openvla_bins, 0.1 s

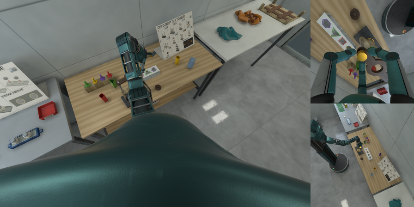R -98 -233 763, 0 44 90, -56 75 -36, 37, tips 0 -27 152, 23 13 152, -23 13 152. Base. Camera 883, 0 -43 -90

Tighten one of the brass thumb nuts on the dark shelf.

128 128 128 128 111 91 65 128 128 128 128 128 128 128 128 128 128 128 128
